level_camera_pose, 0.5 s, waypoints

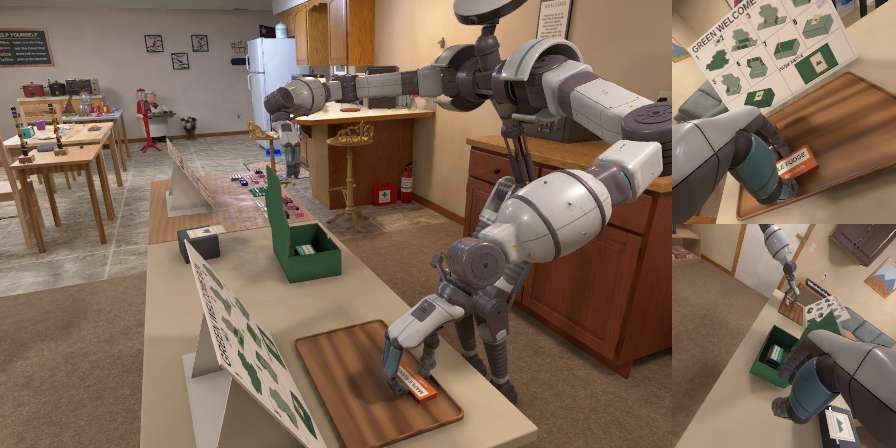R -158 349 1488, 0 100 0, 22 0 -97, 34, tips 22 31 153, 29 86 154, 6 86 155. L 126 561 680, -2 100 -1, 88 2 47, 38, tips 21 -23 153, 30 -81 154, 6 -82 154. Base. Camera 586, -1 35 94, 100 2 0
R461587622500600500522500403034t500500500i500500500m500500500 L531640420498600499588502547038t500500500i500500500m500500500 B500500500

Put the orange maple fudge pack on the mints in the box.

R460587622500600500522500403034m500500499 L530631422498600499588503547022t500492499i500504499m500501500
